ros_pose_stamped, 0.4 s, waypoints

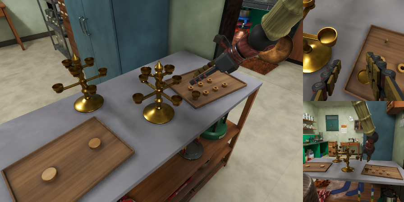R 626 -344 937, 65 16 -75, 23 -97 -1, 49. Camera 260 232 1348, 59 -51 -63, -67 -74 -2
pose: {position: {x: 0.6258, y: -0.3439, z: 0.9373}, orientation: {x: -0.928, y: -0.106, z: -0.354, w: 0.043}}
gripper: {position: 0.0487}

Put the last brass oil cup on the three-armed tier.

pose: {position: {x: 0.6167, y: -0.3692, z: 0.8841}, orientation: {x: -0.934, y: -0.031, z: -0.355, w: 0.009}}
